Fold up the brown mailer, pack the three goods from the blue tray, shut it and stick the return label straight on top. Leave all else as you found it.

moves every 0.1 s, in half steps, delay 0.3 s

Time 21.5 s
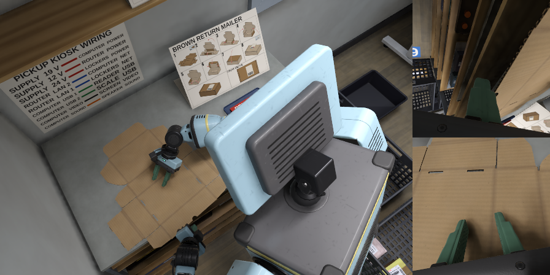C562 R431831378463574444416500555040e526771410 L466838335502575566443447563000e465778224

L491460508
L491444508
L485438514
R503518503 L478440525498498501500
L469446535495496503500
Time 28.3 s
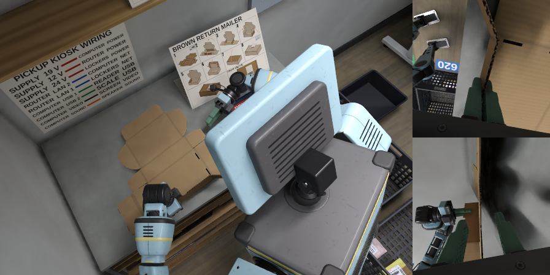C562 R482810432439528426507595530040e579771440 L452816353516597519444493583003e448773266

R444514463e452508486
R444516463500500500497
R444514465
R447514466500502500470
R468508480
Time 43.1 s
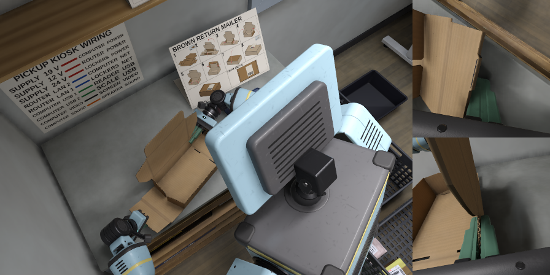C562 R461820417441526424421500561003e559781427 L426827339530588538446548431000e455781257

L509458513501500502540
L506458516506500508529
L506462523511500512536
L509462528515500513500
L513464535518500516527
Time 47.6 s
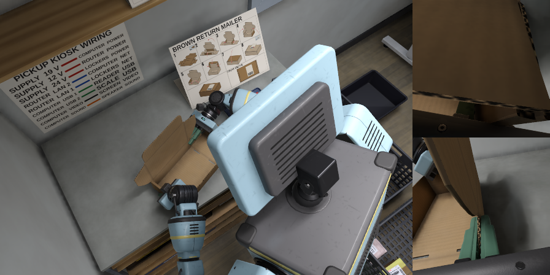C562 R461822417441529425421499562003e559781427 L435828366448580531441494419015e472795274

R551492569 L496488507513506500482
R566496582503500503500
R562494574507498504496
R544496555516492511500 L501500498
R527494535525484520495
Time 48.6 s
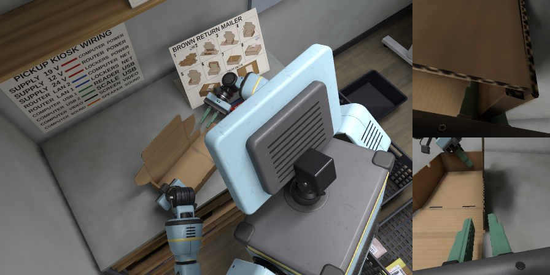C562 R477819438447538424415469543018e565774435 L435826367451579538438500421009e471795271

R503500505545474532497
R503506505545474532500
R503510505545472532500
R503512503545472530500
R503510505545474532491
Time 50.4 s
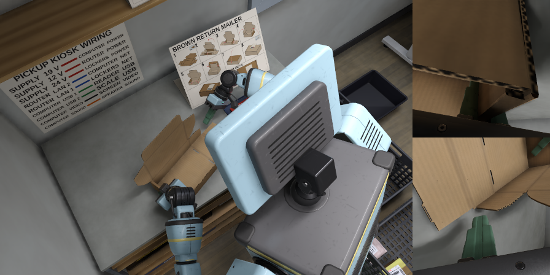C562 R479821440450567445455426450000e575772439 L435826367452579538439500421009e471795271

hold
R464510494500514500500
R431516486500526500500
R438516469498520499500e472510488
R466510459
R501506452502506501500
R528504448502512499500
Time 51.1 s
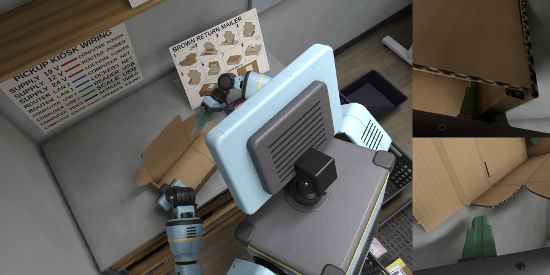C562 R470823438444567450450426456000e570774437 L435826367452579538439500421009e471795271

R539502447503522497500
R531502443502530494500
R516502440502536494500
R502502438502540494500e523528478
R484502441500546494500e500552458
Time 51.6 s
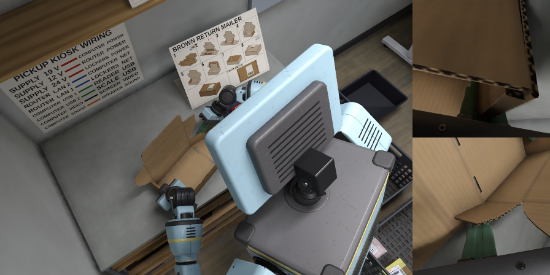C562 R473824425440569460443427461000e583775438 L435826367452579538438500422009e471795271

R467502449500550492500
R457500462500552494500
R453498474499550496500
R456500485499544496500
R460500494501538496500
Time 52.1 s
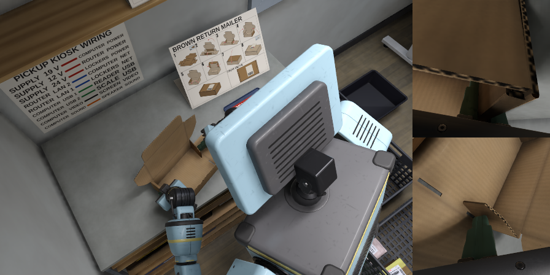C562 R470824410433573487428431486000e581787427 L435826367452579538438500421009e471795271

R473502500501524498500
R492500500501506498500
R517480486500486485500
R535458466500468471500
R547450468505456468500
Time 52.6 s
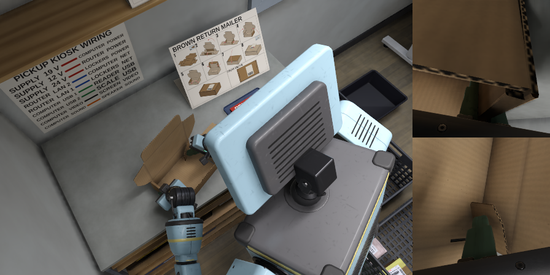C562 R461824407434574508426433509000e572794417 L435826367451579537439500421009e471795271

R557460477512452472500
R562466487517450476500 L500500500501502498500
R563470491519448478500e505456545 L500500500502500499500
R564472494518448480500e508456544
R566474494520450483500
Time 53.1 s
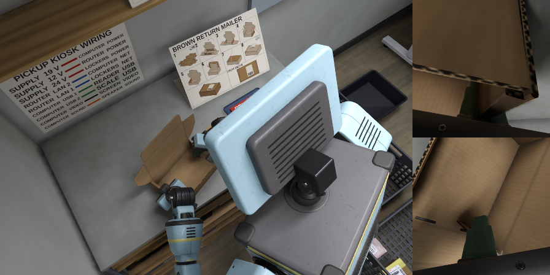C562 R473813400453588495415453475000e569784428 L435826367452579538438500421009e471795271

R571486485522454488500
R578498475526460495500 L500498500
R587514467531466501500
R586522463531470507500
R565540471523478507500
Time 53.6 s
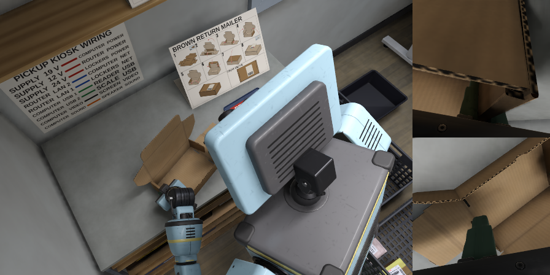C562 R492808397466594497431472433000e575776436 L435826367452579538439501421009e471795271

R540556485515486505500
R516568501
R502568515e524500497
R495552538
R491528560
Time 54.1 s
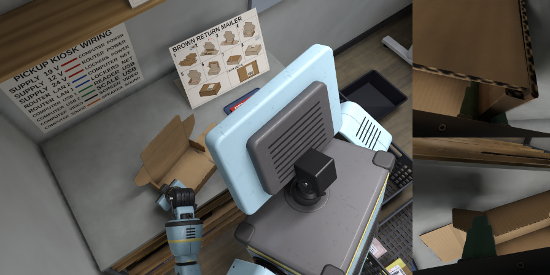C562 R506820391461592508445483418000e587778435 L435826367452579538439501421009e471795271

R481512565
R466504561
R449502546496500493500
R439500530489498486500
R433498509485498481500
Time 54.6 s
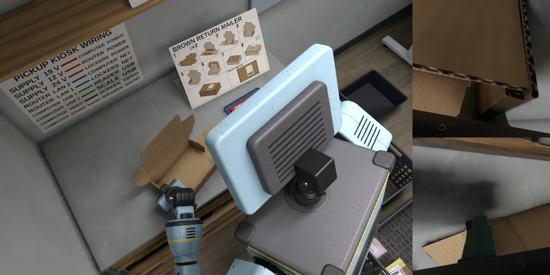C562 R503828404462592507445484418000e590774438 L435826367452579538439501421009e471795271

R434498491482500476500
R441496468481500473500
R451496454480500475500
R466498446484500483500
R481500444491500489500
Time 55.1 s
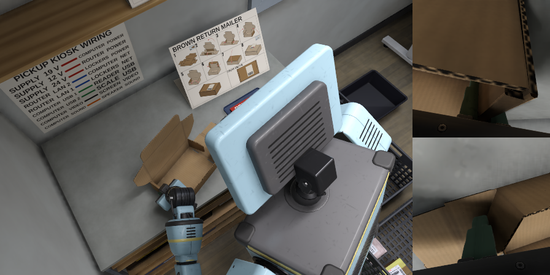C562 R487828407477597496443483420000e569776435 L435826367451579538439501420009e471795271

R496500449e473506486
R503500455499500498500
R504500472
R501496490
R496464507
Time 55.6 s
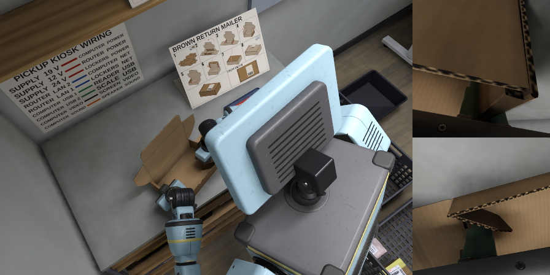C562 R481827394490599486440483422000e557778430 L435826367452579539438501421009e471795270

R491426516
R497414530498500501500
R513428541495500503500
R531448557492500506500
R546464570489500509500
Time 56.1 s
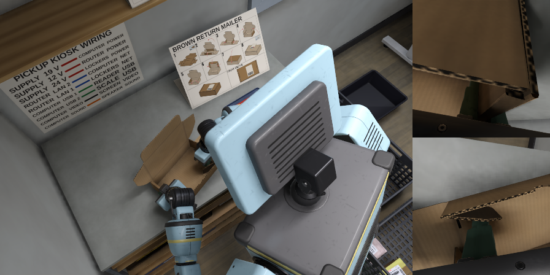C562 R480815395489598485440482422000e556774432 L435826367452579539438501421009e471795270

R554476578489500509500 L500500500502500499500
R556480579489500509500 L500500500505500497500
R552488580487500509500 L501500498506500495500
R550498579487500509500e584466520 L499498498508500494500
R545514582489500509500 L499500498508500494500
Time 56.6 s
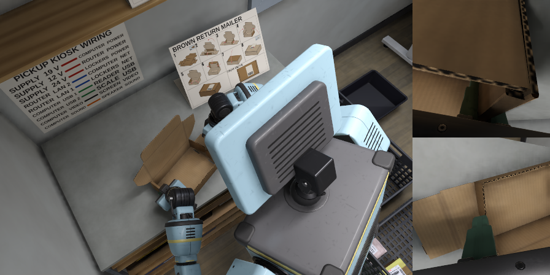C562 R490806411483596478442472424000e575767442 L435826367452579539439502421009e471795270

R540528583489500509500 L499500498508500494500
R538540578489500509500 L499502498508500494500
R534546570490500507500 L496498499508500494500
R523562549492500506500
R509574526
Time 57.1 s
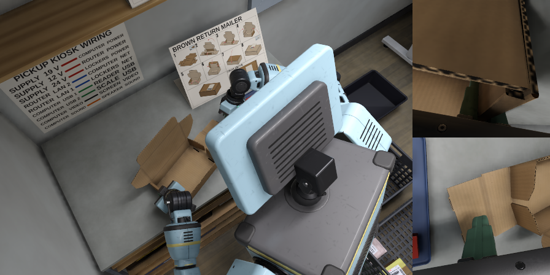C562 R503809433475591467445458428000e594761445 L435826367456578544439510422009e472795267

R504554509
R501520502
R499502502
R500500500
R498502499
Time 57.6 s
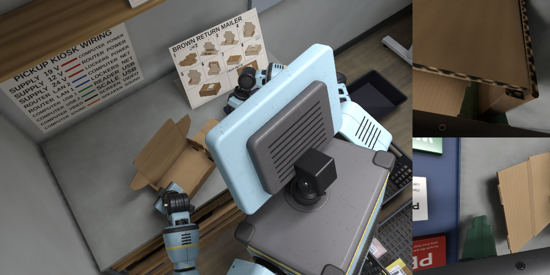C562 R507823442472588462447453430000e596765443 L434826367458578546439513422009e471795266

R497516495
R495536490
R489540482
R484530477
R477518470
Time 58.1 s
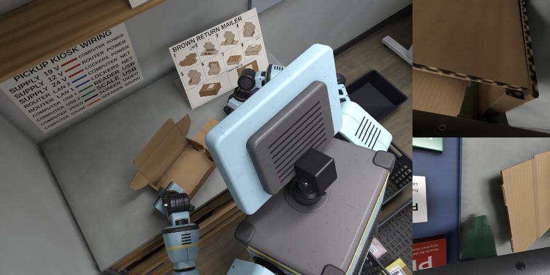C562 R506828441472588463446453430000e595766442 L434826366458578546439513422009e472795266

R473508463
R471498462498502501500 L502500501497500503500
R473492465497502503500 L502500501492500506500
R476484468 L503500503490500507500
R477476470 L505500506490500507500
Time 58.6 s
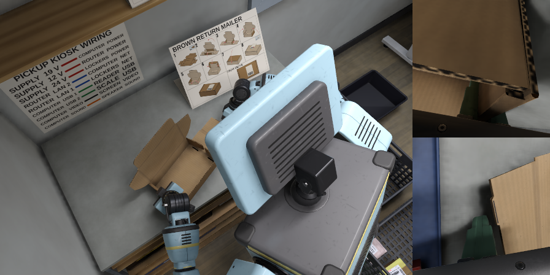C562 R500831433472588462446453430000e591771440 L434826366457578545439512422009e472795267

R480468475 L503500505491500508500
R484464477500500500521 L503500503492500506500
R487462481
R489460486502500501536
R486460490505498506500e497486510
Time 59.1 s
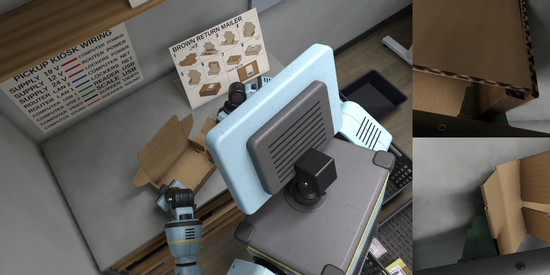C562 R495824426470587462447451431006e587771440 L435826367452579538438501421009e471795271

R482460489507498512529
R477460487509500517500
R472462481511500520527
R464468475512500522500
R457478469511500526509
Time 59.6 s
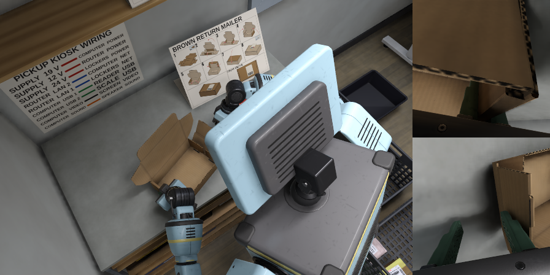C562 R489813422462586467452451427070e587769441 L435826367452579538439501421009e471795271

R449498460512498529500
R443518454516498530483
R441532452520502525500
R446538457525506520483
R460544474537514509500
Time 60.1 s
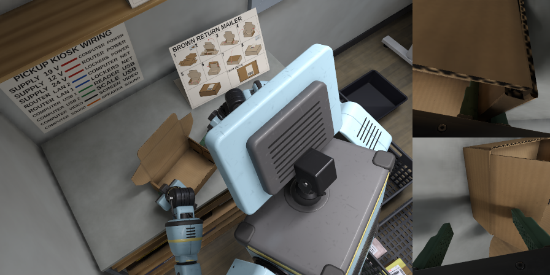C562 R476811411442578477465451420071e584774438 L435826367452579537439500421009e471795271

R475550493547524497493
R486548504550532487500
R495548509549536481500
R504544514547538476497
R511536518541538473486
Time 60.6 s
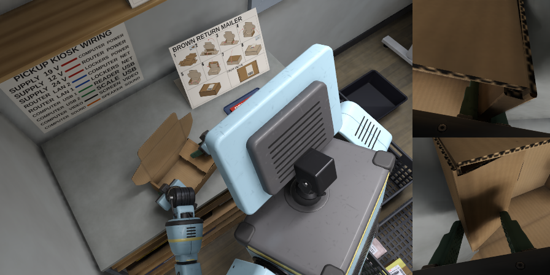C562 R468822407441579518451482415054e574787426 L435826367452579537439500421009e471795271

R513520519525528478500
R511508512509512490481
R511500514
R512498516501500498490
R510494515500498500490
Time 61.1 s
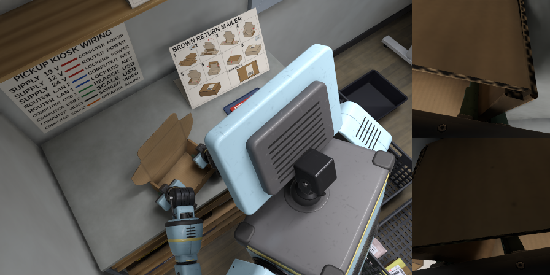C562 R470827410458578546434509426029e562792417 L434826367452579538438500421009e471795271

R507490510498496501490
R506494508498500499490
R503498505501502498492
R502500507502502499493
R502502507502502499494
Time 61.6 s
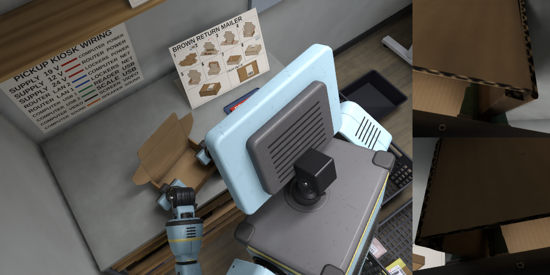C562 R472825412456579543436506424012e566791419 L435826368452579538438501421009e471795271

R504502509503506497495
R504502509503508497495
R502502509505508497495
hold
hold
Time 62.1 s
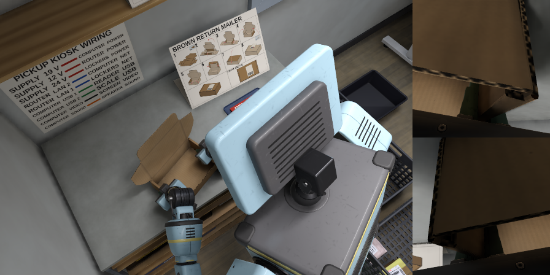C562 R472825412454579541437504422009e567790420 L435826368453579539438501422009e471795271

R503514511506508495500e490498499
R503528511
R505536512506510493500
R507538512509512492510
R507542512509512492503
hold
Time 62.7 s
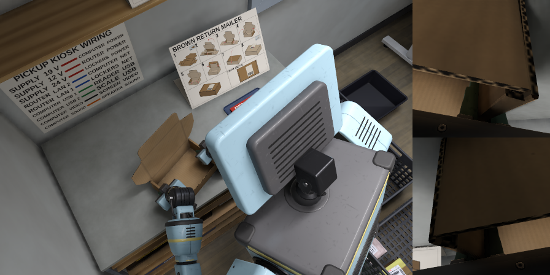C562 R472827412453579540438503422011e567790420 L435826367452579538438500421009e471795271

R502536509
R503542511
R503544511
hold
R503542511
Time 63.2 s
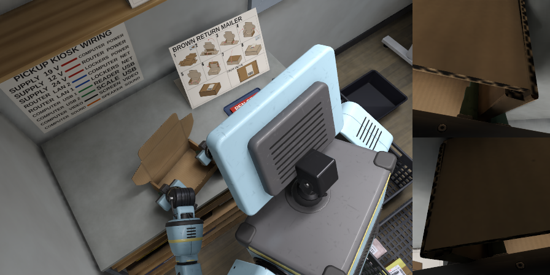C562 R472828412456580541437505423014e566790419 L435826367452579538439500421009e471795271

hold
R503536511508506500521 L499498502500502500526
R501512511506504502500
R502480507503498505518
R513434500502478499500e510472536
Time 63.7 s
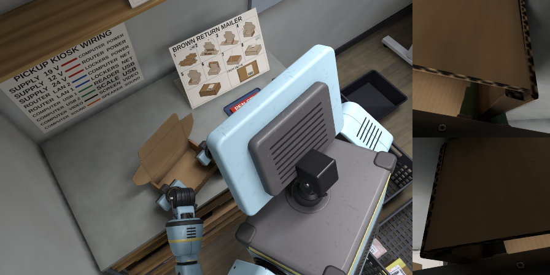C562 R472829412458581541437505423028e566791420 L435826367452579538438500421020e471795271

R530400496502460486509e508448559 L502488501499502502503
R546410514500454477500 L512462487500514500500
R554438543498452472511 L519432477502528499500e469478457
R562462574498452472500 L519420472502536499500e459468448
R568480595498454472509 L514426473501540498506
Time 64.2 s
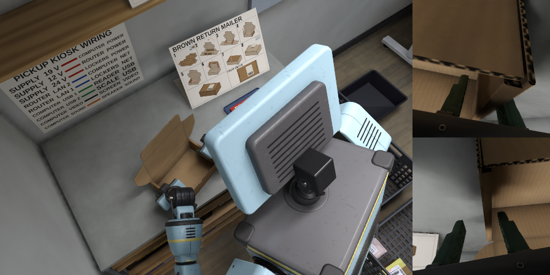C562 R478813413457585530457510410048e569782430 L436822366453579540435500424038e470795269

R572492604498454472500 L503440476501548498500
R572498602495454474500 L490452478502554499503
R576510597495454474500 L481460478503556497500
R579522594497454474500 L480464477503558497503
R581528593497454474500 L475464480503558497500
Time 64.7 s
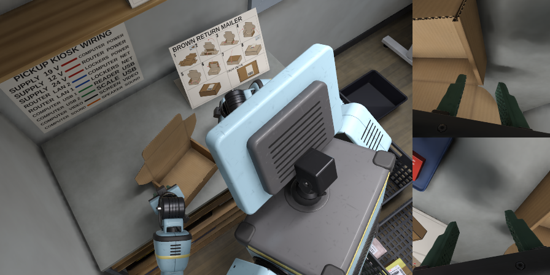C562 R498807440473596510506512401068e587763445 L438803359477578558408502460047e459785255

R584532591498452472500 L471464485503558497500
R586532592498452472500 L462464495503558497500
R580530584499456475500 L451464504503558497500
R549520552501472484500 L442462512503558497500
R518508518500490494500 L439464517504558499500
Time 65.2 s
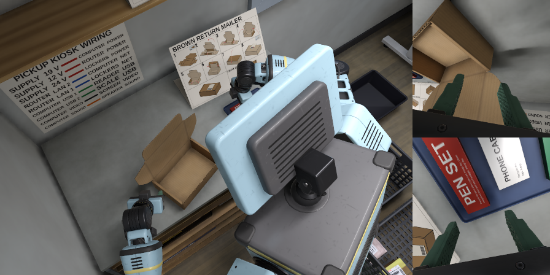C562 R518814462493600501545504411068e597753448 L430794355508577563400504507050e449772250

L445468517504552499500
L452472515502544499500
L461478512502536501500
L477488506502520501500
hold
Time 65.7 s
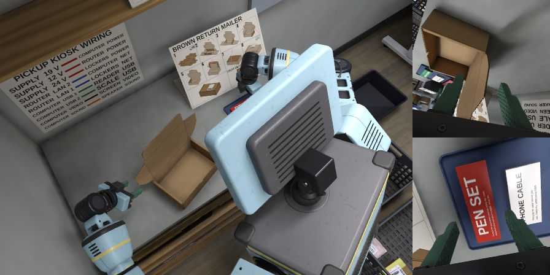C562 R524816469500600500556500417068e598752448 L414784359541574553418505557050e441759270

L499502498
hold
R499510502500500500495
R501534502
R502554501
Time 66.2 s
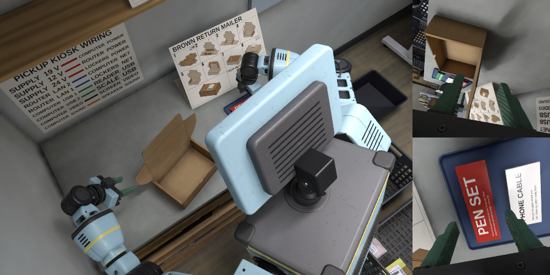C562 R524816469500600500556500417068e598752448 L413783360544574551421504561050e440755276

R502554501
R500546500
R500540500
R500532500
R500518500
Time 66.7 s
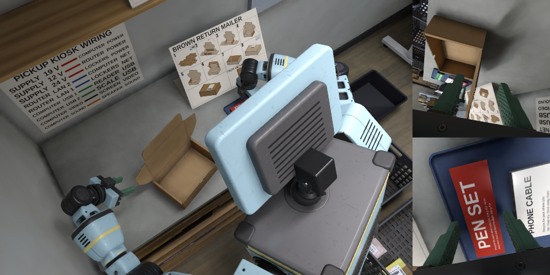C562 R525828469500600500556500417063e596757446 L412783360543574551421504561050e440755276

hold
hold
R500502500500500500480
hold
hold
hold
